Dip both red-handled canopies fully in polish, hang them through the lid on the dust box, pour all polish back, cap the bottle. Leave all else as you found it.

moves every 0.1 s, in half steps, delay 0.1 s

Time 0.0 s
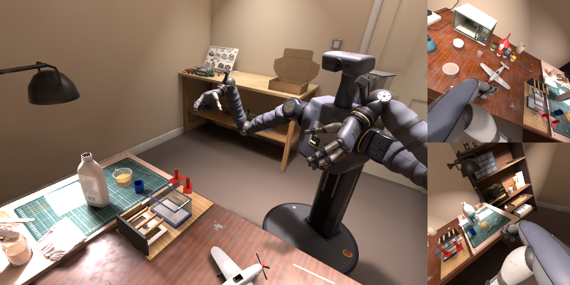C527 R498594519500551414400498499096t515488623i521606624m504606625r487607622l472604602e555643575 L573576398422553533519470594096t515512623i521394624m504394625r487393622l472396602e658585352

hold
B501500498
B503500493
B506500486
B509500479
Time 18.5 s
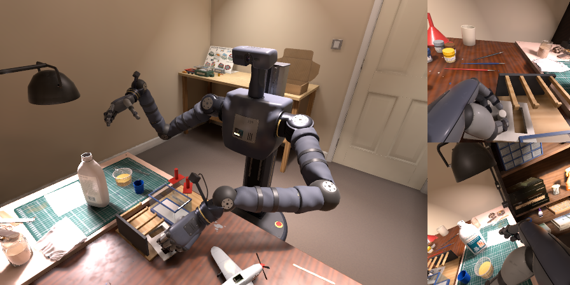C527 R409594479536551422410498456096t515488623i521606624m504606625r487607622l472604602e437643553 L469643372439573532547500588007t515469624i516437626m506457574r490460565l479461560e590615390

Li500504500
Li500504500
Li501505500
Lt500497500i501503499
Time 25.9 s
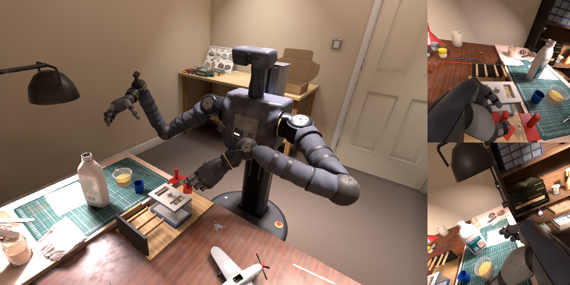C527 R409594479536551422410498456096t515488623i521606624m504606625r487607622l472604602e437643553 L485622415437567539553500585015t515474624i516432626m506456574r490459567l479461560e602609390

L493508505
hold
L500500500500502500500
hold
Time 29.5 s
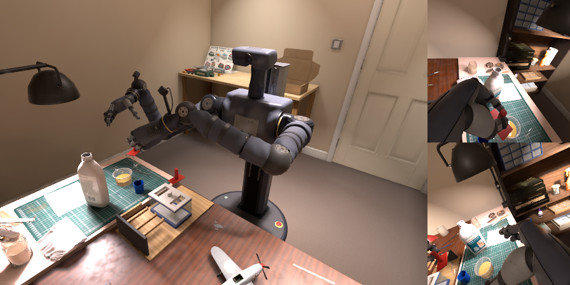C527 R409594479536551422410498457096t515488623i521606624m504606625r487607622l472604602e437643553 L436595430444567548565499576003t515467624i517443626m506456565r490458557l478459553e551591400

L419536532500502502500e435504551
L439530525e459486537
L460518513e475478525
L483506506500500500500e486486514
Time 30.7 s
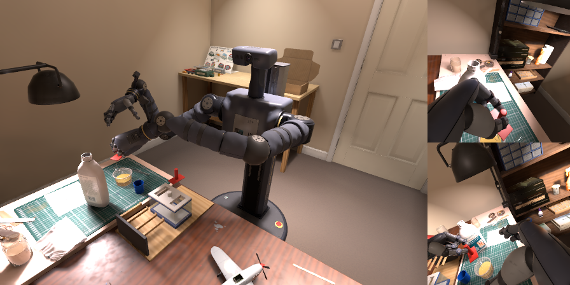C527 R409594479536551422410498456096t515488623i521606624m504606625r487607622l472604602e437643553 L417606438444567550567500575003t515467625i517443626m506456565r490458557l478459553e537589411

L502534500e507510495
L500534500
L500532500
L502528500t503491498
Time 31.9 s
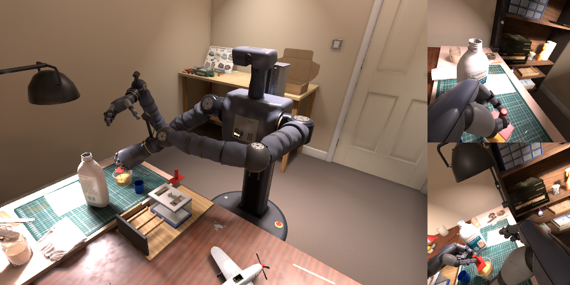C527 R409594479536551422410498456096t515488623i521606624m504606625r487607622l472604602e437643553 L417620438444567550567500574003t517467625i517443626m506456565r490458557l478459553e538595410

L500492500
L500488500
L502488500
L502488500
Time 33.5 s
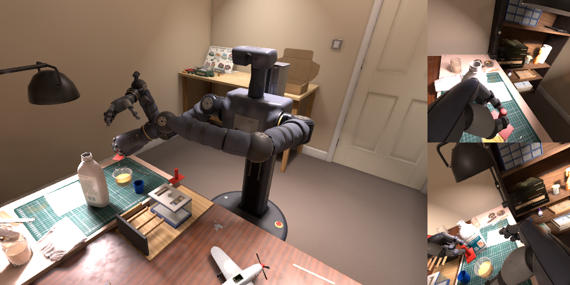C527 R409594479536551422410498456096t515488623i521606624m504606625r487607622l472604602e437643553 L419604436446567551569500573003t517467624i517443626m506456565r490458557l478459553e539586409

L562468453500518500500
L569478446500518500500
L571486446500518500500
L571492446500518498500
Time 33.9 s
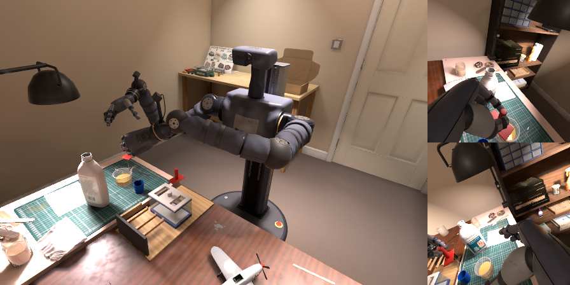C527 R409594479536551422410498456096t515488623i521606624m504606625r487607622l472604602e437643553 L433598426452566557577500564003t517467624i517443626m506456565r490458557l478459553e551586401

L571498446500518498500
L571502446502518500500t500492498e560524471
L569506446502518500500e555524477
L567510448500518500500e553524480
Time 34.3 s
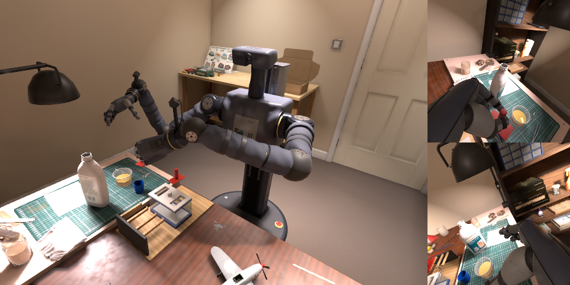C527 R409594479536551422410498456096t515488623i521606624m504606625r487607622l472604602e437643553 L449597415460566563584500554003t516467625i517443626m506456565r490458557l478459553e564591394

L562512451500516500500e544530485
L549512464500512500500e533522490
L533514476500508498500
L516504488
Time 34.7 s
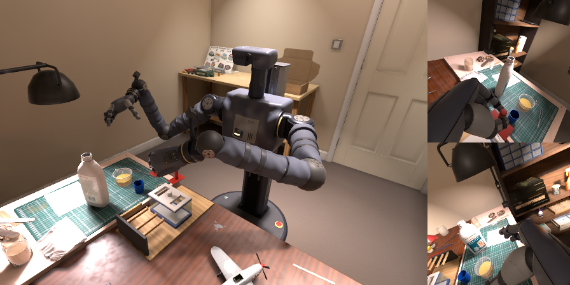C527 R409594479536551422410498456096t515488623i521606624m504606625r487607622l472604602e437643553 L461600406467566567589500545003t516467625i517443626m506456565r490458557l478459553e574597390

hold
hold
hold
L498502500500502502500
L498508500498504502500
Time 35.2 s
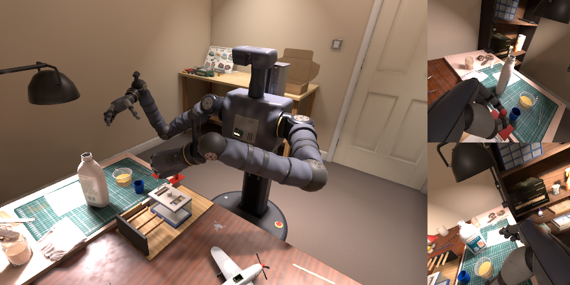C527 R409594479536551422410498456096t515488623i521606624m504606625r487607622l472604602e437643553 L463600405468566567590500544003t516467625i517443626m506456565r490458557l478459553e575597390

L500516500498506502500
L500522500498504504500
L500530500
L500536500
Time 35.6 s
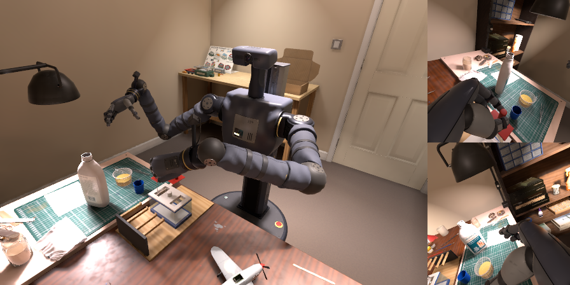C527 R409594479536551422410498456096t515488623i521606624m504606625r487607622l472604602e437643553 L462604405468567567591502541003t516467625i517443626m506456565r490458557l478459553e575600390

L500540500
L500540500
L500536500
L500532500
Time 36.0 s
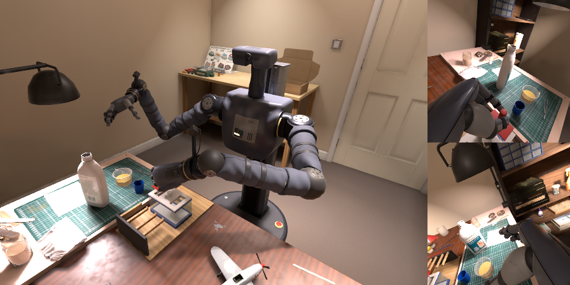C527 R409594479536551422410498456096t515488623i521606624m504606625r487607622l472604602e437643553 L462612405468567567591502541003t516467625i517443626m506456565r490458557l478459553e576605390

L502526500
L502520500
L500514500
L500512500
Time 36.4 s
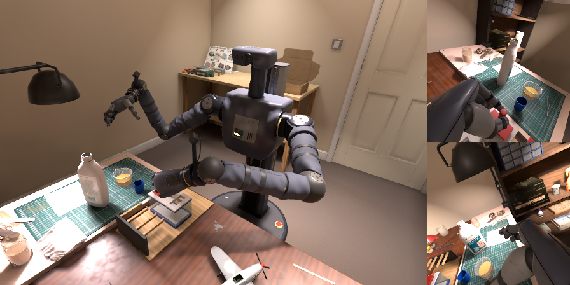C527 R409594479536551422410498456096t515488623i521606624m504606625r487607622l472604602e437643553 L462618405468567567591502541003t516467625i517443626m506456565r490458557l478459553e577608390

hold
hold
L500500500
hold
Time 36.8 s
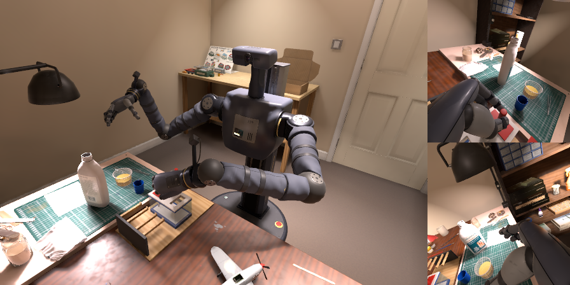C527 R409594479536551422410498456096t515488623i521606624m504606625r487607622l472604602e437643553 L462619405468567567591502541003t516467625i517443626m506456565r490458557l478459553e577609391

Lt500493498i500506498
Lt500498499i500502499
L500498500t500501500i500499500
Lt500502500i500498500
L500494498t500503500i500497500
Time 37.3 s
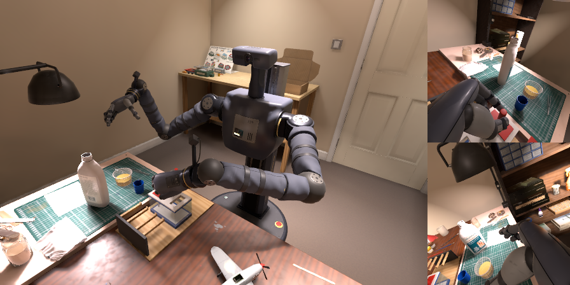C527 R409594479536551422410498456096t515488623i521606624m504606625r487607622l472604602e437643553 L462619405468567567591502541005t516468625i516441626m506456565r490458557l478459553e577609391

L505486493t500504500i500496500e502484496
L508476485t500507500i499491500m500501503r500501504l500502502
L513466479t500504500i499493500m500502504l500501504
L515460480502494500500t499502500m500500507
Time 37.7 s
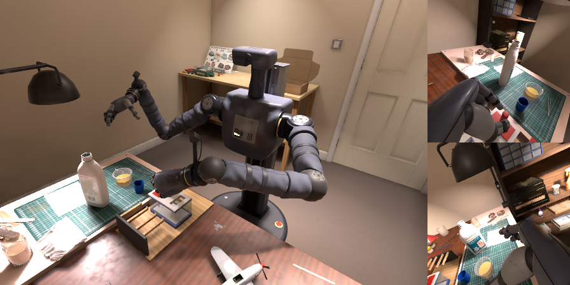C527 R409594479536551422410498456096t515488623i521606624m504606625r487607622l472604602e437643553 L463616403468567567591502541011t516472625i516437626m506456565r490458558l478459553e578606390

L523466495502482500500m500500505r500500502l500500503
L531476514500472498500m500499504r500500502
L538490537500466498500r500500502l500500502
L542500553500464500500m500500502r500500502
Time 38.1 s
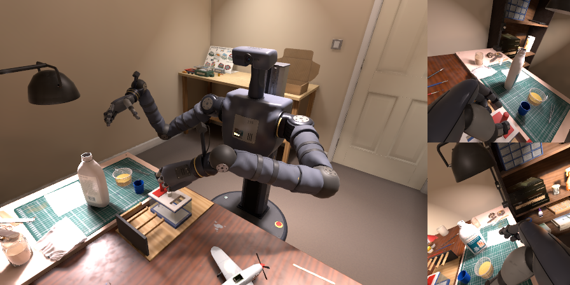C527 R409594479536551422410498456096t515488623i521606624m504606625r487607622l472604602e437643553 L468609403459567562584501555015t515474625i515432626m507457572r490459563l478460557e585602389

L540512565502464498500r500500502l501500501
L538518569502464498500r500500502
L528524566502466498500l501501501
L519528559502468498500r500501501
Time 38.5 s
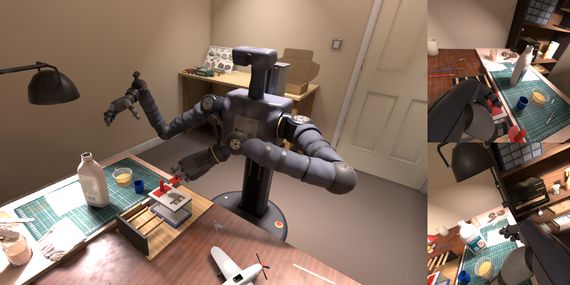C527 R409594479536551422410498456096t515488623i521606624m504606625r487607622l472604602e437643553 L476612416444567549566501575015t515474625i515432626m507457574r490459565l479460559e595597388

L509524543502476500500
L503516527500484500500
L500508514
hold
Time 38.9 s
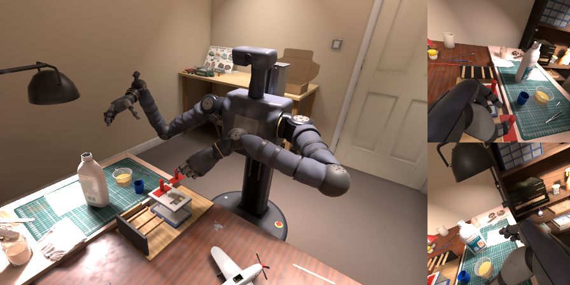C527 R409594479536551422410498456096t515488623i521606624m504606625r487607622l472604602e437643553 L478616424437567540553500585015t515474625i515432626m507457574r490460566l479461559e592600388

hold
hold
L491510505
L482520512
L476526515e471510503
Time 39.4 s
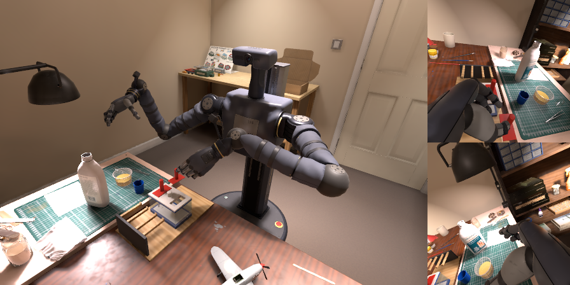C527 R409594479536551422410498456096t515488623i521606624m504606625r487607622l472604602e437643553 L477617425437567540553500585015t515474625i515432626m507457574r490460566l479461559e590600388

L476524513
L480520512
L487514508500498500500
hold
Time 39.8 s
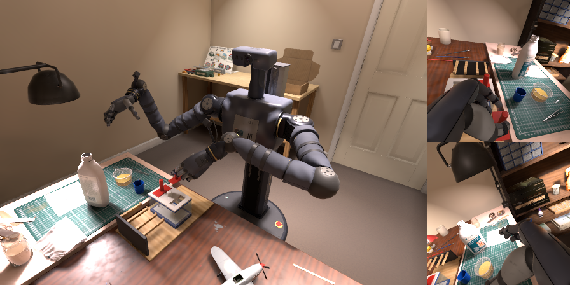C527 R409594479536551422410498456096t515488623i521606624m504606625r487607622l472604602e437643553 L473622428437567540553500584015t515474625i515432626m507457574r490460566l479461559e584603389

L500502500
hold
hold
Lt500495500i500506500
Lt500494500i500507500
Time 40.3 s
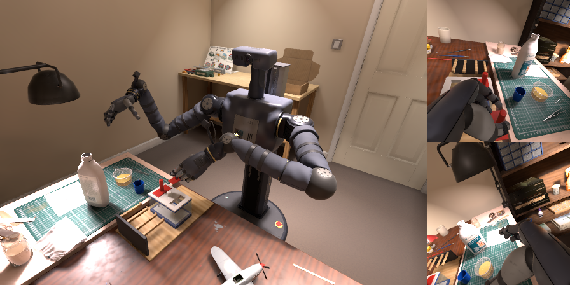C527 R409594479536551422410498456096t515488623i521606624m504606625r487607622l472604602e437643553 L471623428437567539553500585015t515474625i515432626m507457574r490460566l479461559e583604389

Li500507500
Lt500495500i501508500
Lt500495500i501507500
Lt500495500i501508500
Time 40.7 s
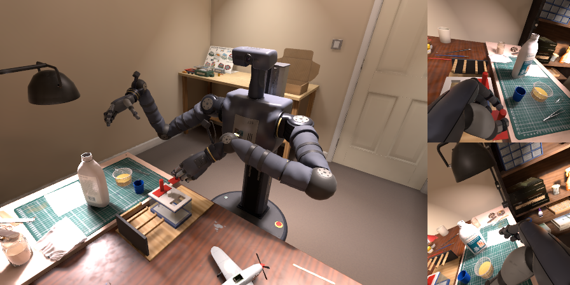C527 R409594479536551422410498456096t515488623i521606624m504606625r487607622l472604602e437643553 L471623428437567539553500585005t515468625i516440626m507457574r490460566l479461559e583604389

Lt500497499i500505498
Lt500492497i501509496m500499498r500499498l500500498
Lt501491497m500500497r500500497
Lt501489497i502510497m500500497l501500497
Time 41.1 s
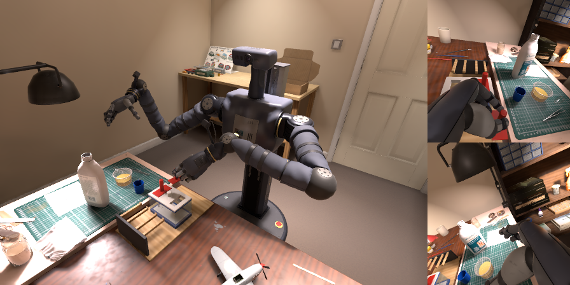C527 R409594479536551422410498456096t515488623i521606624m504606625r487607622l472604602e437643553 L471623428437567539553500585003t515468625i516443626m507457573r490460565l479461559e583604389

Lt501490498m500500497r500500497
Lm500500497r500500497l501499498
Lm500500497l500500498
L500498500i501510497m500500497r500500497l500500498
